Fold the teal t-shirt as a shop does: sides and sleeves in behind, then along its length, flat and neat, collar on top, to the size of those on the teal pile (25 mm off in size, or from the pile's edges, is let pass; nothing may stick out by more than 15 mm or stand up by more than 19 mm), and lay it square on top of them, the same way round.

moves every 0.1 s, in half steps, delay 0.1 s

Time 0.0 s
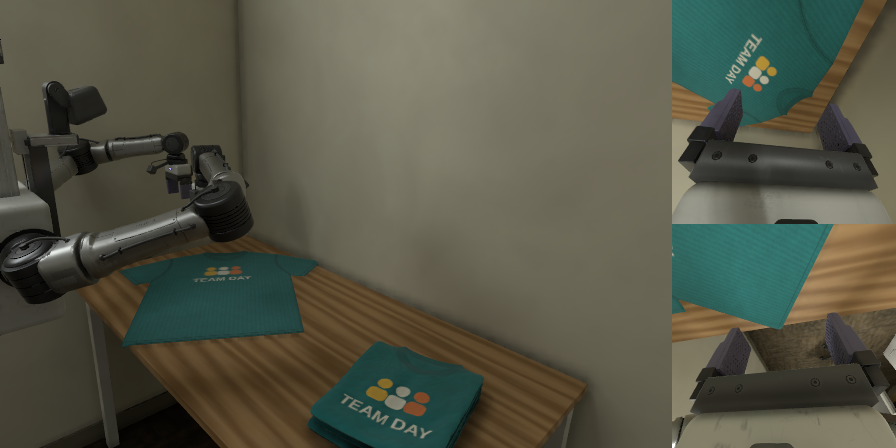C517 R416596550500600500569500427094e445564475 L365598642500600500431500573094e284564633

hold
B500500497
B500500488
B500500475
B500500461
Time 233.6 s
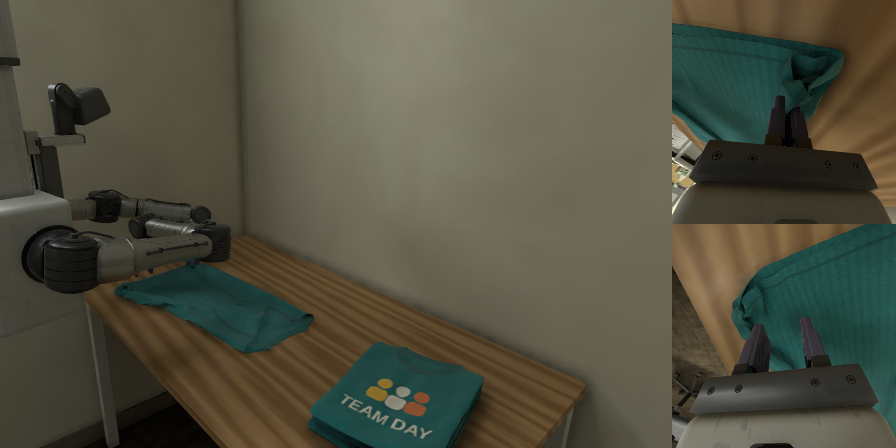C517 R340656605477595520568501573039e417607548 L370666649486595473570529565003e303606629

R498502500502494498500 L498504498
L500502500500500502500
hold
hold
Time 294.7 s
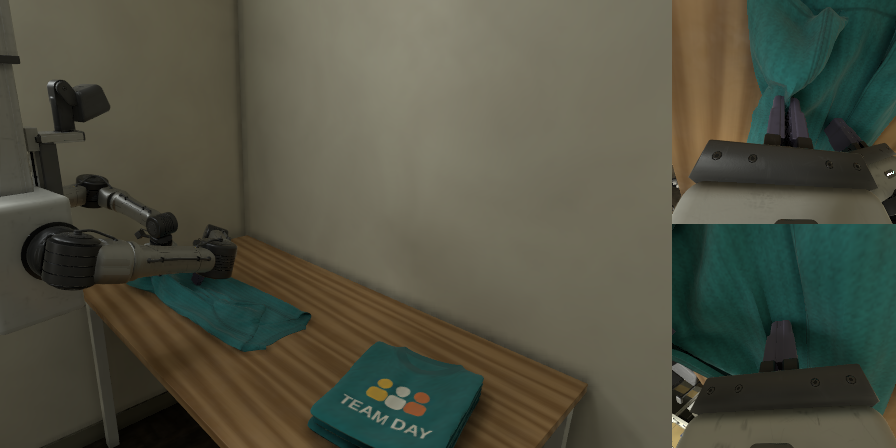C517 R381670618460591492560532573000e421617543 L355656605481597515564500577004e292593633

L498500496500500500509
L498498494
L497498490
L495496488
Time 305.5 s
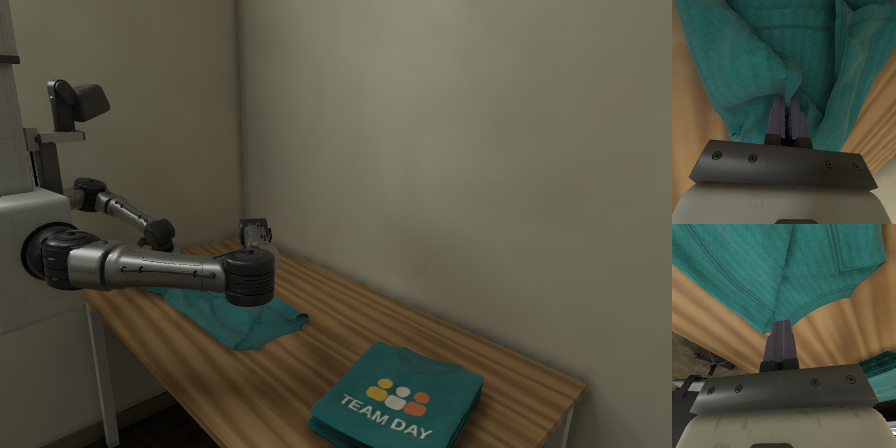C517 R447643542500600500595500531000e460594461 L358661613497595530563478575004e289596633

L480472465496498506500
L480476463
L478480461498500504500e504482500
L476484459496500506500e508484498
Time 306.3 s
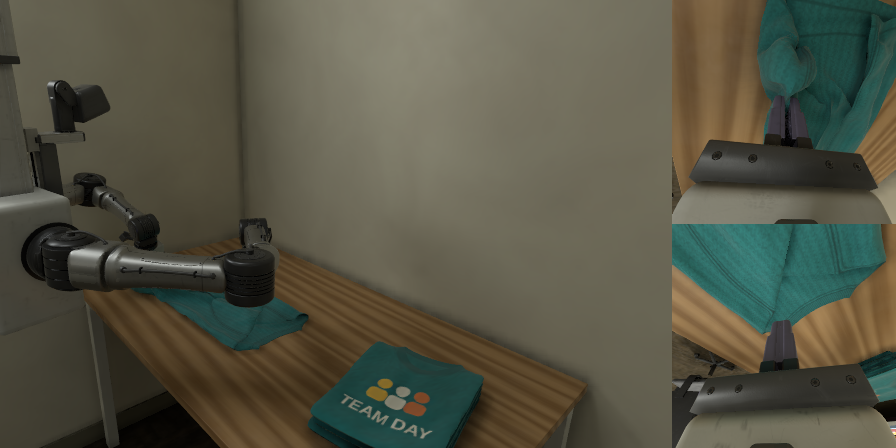C517 R447643542500600500595500531000e460594461 L349654596489596527563486576004e291592633

L472510463500498508500
L474512467500500508500
L479512471502500508500
L485510479
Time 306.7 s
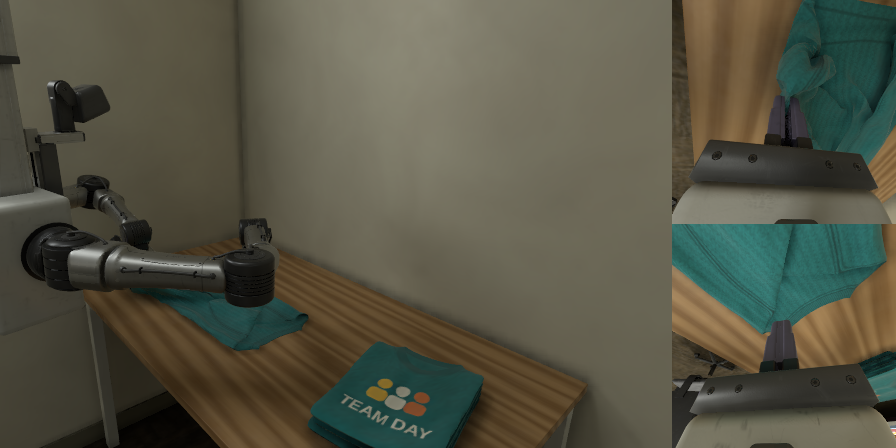C517 R447643542500600500595500531000e460594461 L343657588483595527564489576004e294595632

L491506488
L494502494498500502500
hold
hold
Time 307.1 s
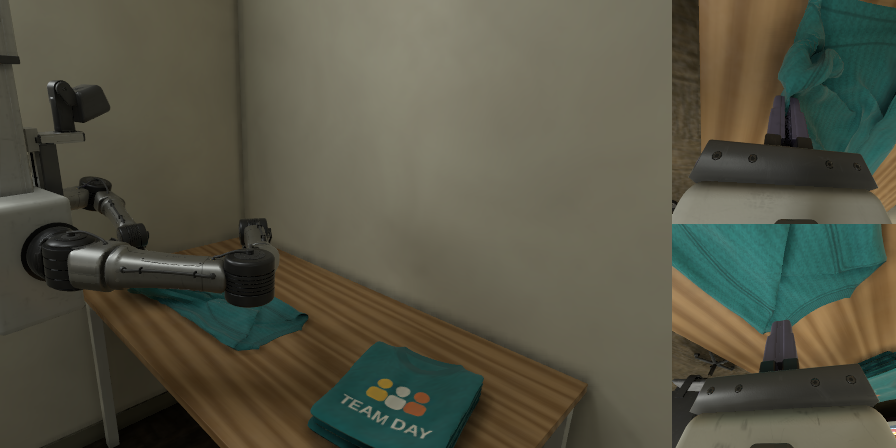C517 R447643542500600500595500531000e460594461 L342657587482595527564491577004e295596632

hold
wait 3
L502500500 B500500501
L504500500 B500500502
L506500498 B500500504
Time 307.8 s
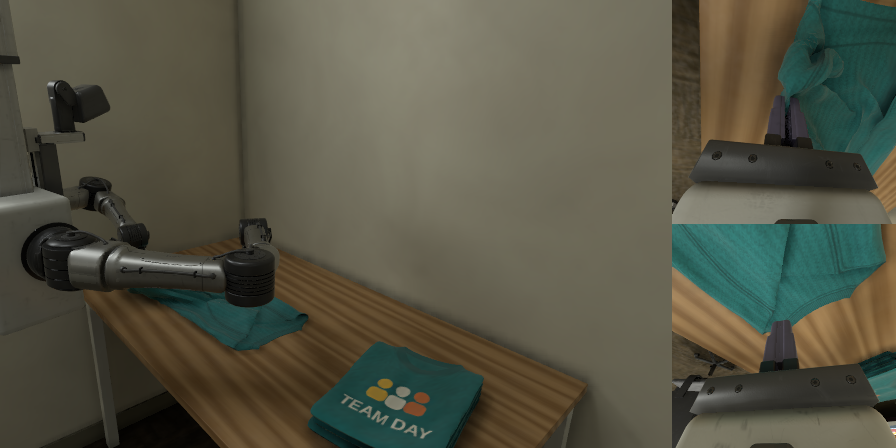C517 R447643543500600500595500532000e460594462 L342657587482595526563491577004e294596632

L506500498502502500500 B500500505
L508500496502504500500 B500500507
L510500497500504500500 B500500509
L512500497500504500500 B500500510
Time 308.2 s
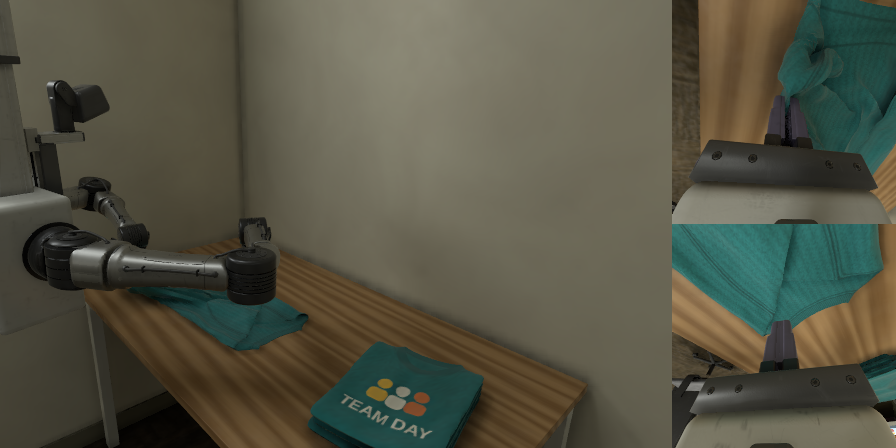C517 R446643545500600500594500534000e460594465 L342657587482595527564490577004e294596631

L514500495500504500500 B500500511
L516500495500506500500 B500500513
L518500493500506500500 B500500515
L520500493500506500500 B500500516
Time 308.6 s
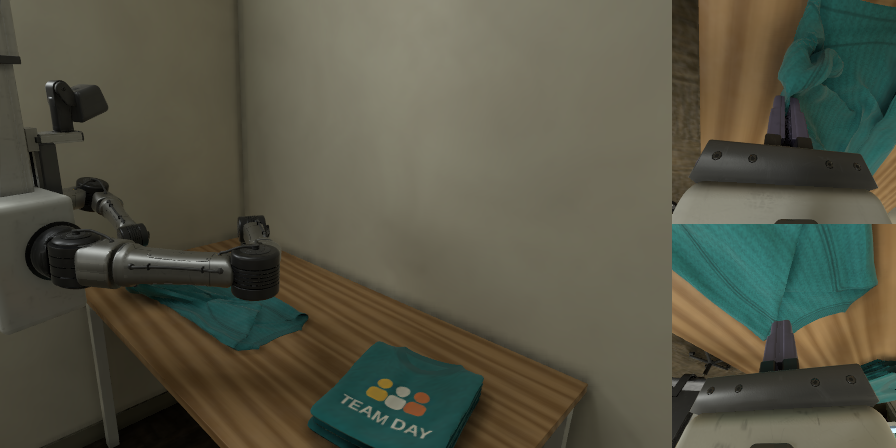C517 R444643550500600500593500537000e462594470 L342657587482595527564490577004e293596630

L520500493500506500500 B500500516
L522500493500508498500 B500500518
L524500493500508498500 B500500519
L524500491500508500500 B500500520
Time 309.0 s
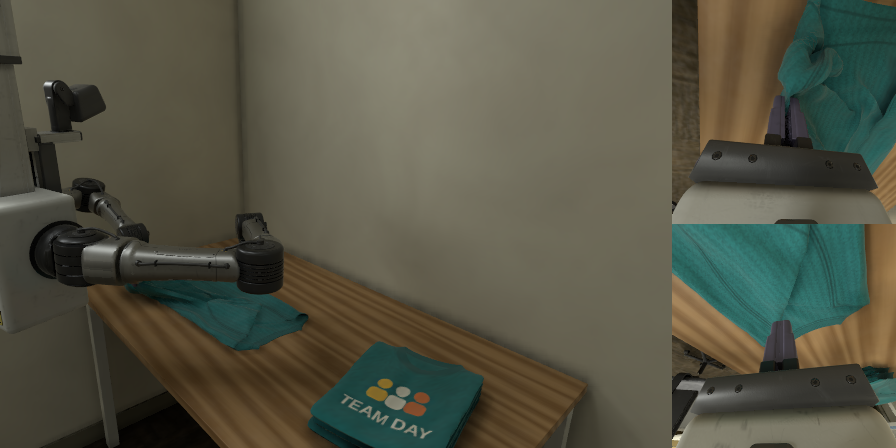C517 R441643557500600500591500542000e463594478 L342657587483595527564489576004e290596627

L526500491500508500500 B500500521
L529500489500510500500 B500500522
L529500489500510500500 B500500523
L529500489500510500500 B500500523
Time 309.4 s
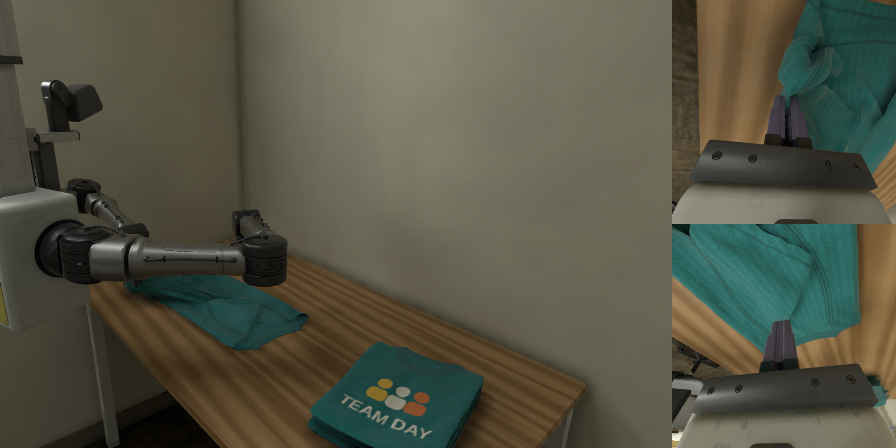C517 R437643566500600500588500548000e464594488 L342657587483595527564490576004e288596624

L528500491500510500500 B500500524
L531500490500510500500 B500500524
L531500490500510500500 B500500525
L531500488500510500500 B500500525
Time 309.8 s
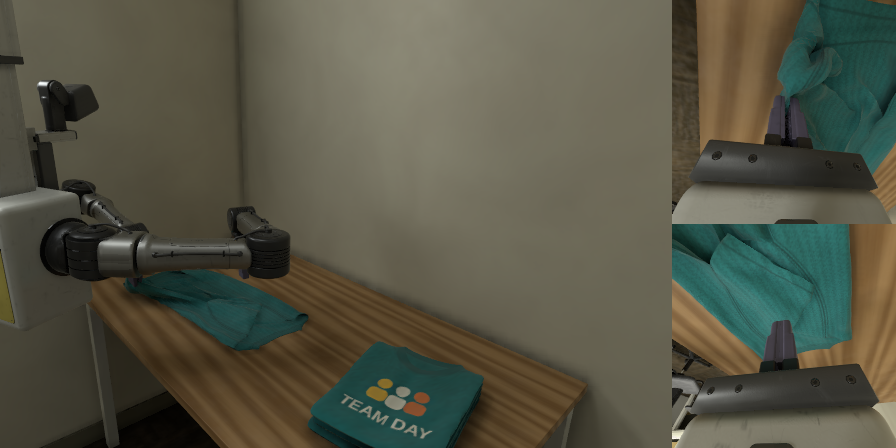C517 R432643573500600500584500554000e464594498 L343657587482595527564490576004e286596621

L531500490500510500500e528494493 B500500525
L531500490500510500500e532492492 B500500525
L531500490500510500500 B500500526
L531500488500510500500 B500500526
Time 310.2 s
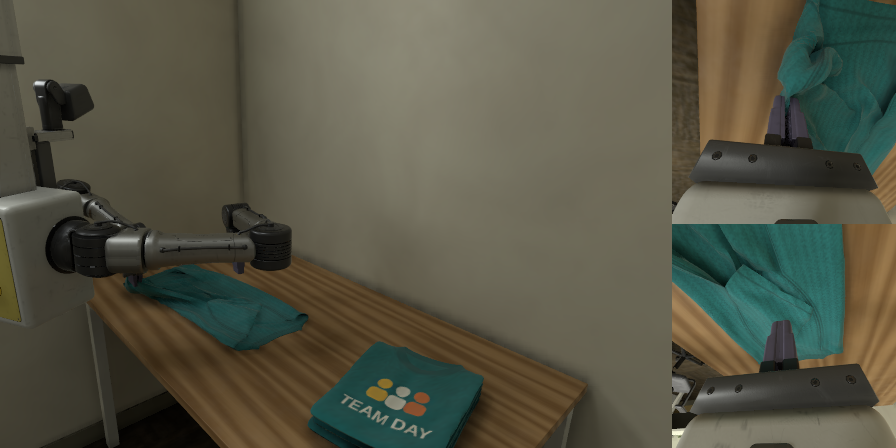C517 R425643583500600500579500561000e464594510 L342657587482595527564490576004e283595617

L533498488500510500500 B500500525
L533500490500510500500 B500500524
L531500490500510500500 B500500524
L529500489500510498500 B500500524
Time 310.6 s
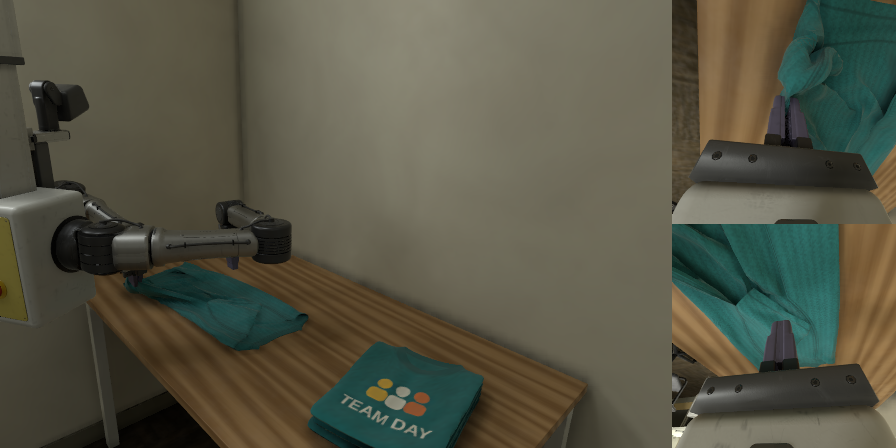C517 R420643590500600500575500566000e462594521 L343657587482594527564490576004e281595613

L529500489500508498500 B500500523
L526500491500508500500 B500500523
L526500491500510500500 B500500522
L526500491500508500500 B500500521
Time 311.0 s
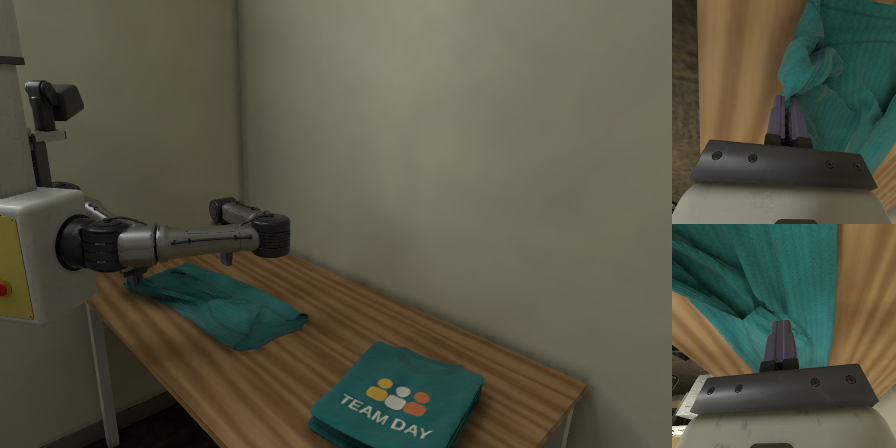C517 R413643598500600500570500571000e461594531 L342657587483595527564490576004e279596610

L524500491500508500500 B500500520
L522500491500508500500 B500500519
L522500493500508500500 B500500517
L520500493500506500500 B500500516
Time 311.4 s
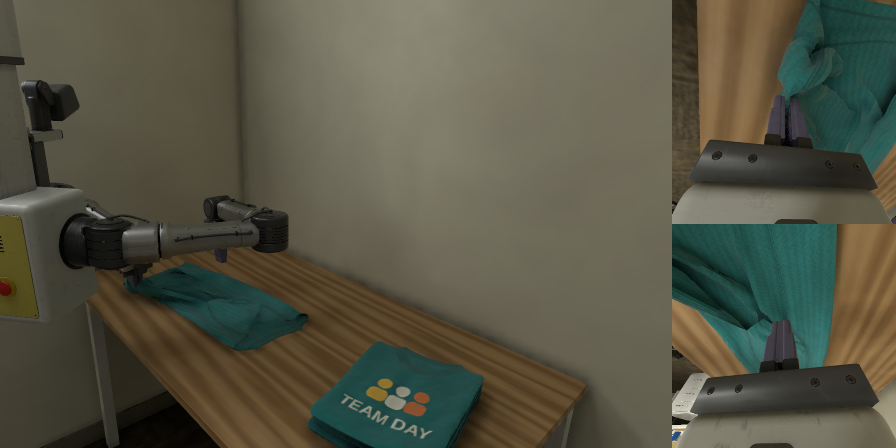C517 R407643603500600500566500575000e458594539 L343657587483595527564490576004e277596606

L518500493500506500500 B500500515
L516500493500506500500 B500500514
L514500495500504500500 B500500512
L514500497500504500500 B500500511
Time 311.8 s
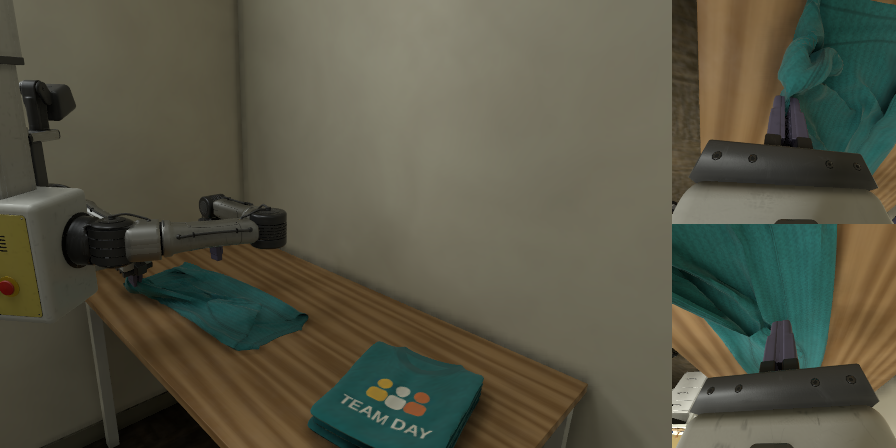C517 R403643606500600500564500577000e457594545 L342657587482595527564490576004e276596604

L512500497500504500500 B500500510
L510500497 B500500508
L508500496500502500500 B500500506
L506500498 B500500505
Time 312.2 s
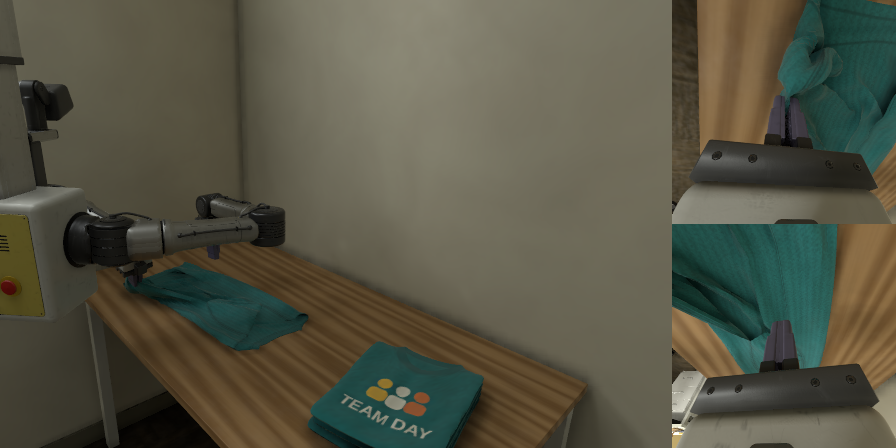C517 R400643609500600500562500579000e456594548 L343657587482595527564490576004e276596603

L504500498500502500500 B500500504
hold
hold
hold
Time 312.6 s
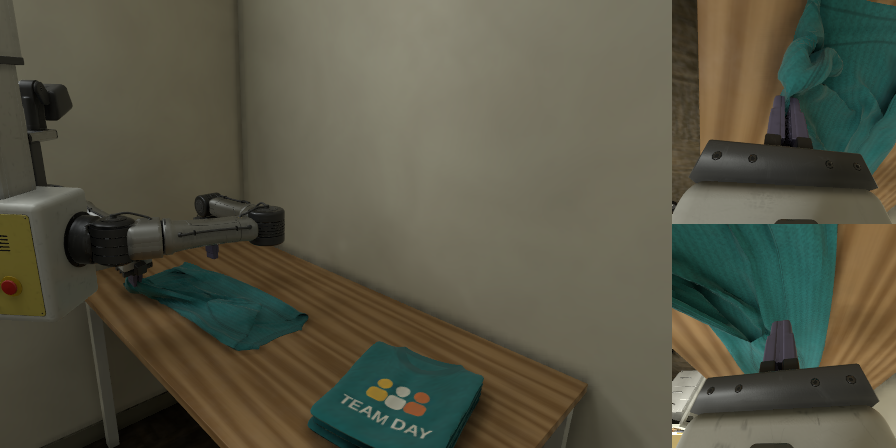C517 R400643609500600500561500579000e455594549 L342657587482595527564490576004e276596602

R496500502500498500540
R492500506500494500540
R481500511500490500540 L498502498500500498500
R473500515500484502540
R463502518500478502540 L498502496500500498500
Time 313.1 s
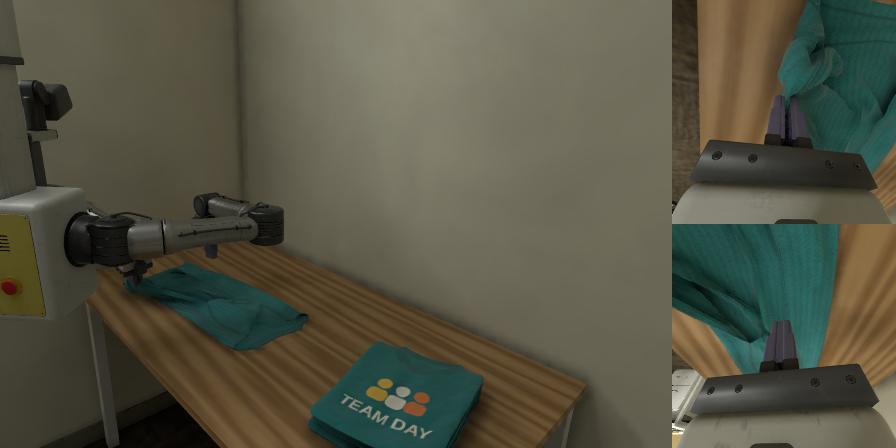C517 R396643611499600499555501583006e453594553 L342658587483595527564489576004e275597603

R457502522500474502540 L498502496500500498500
R449502525500468502540 L498504494502500496500
R443504527500462502500 L498506494502500496500
R441506525500460502500 L498506492500500494500
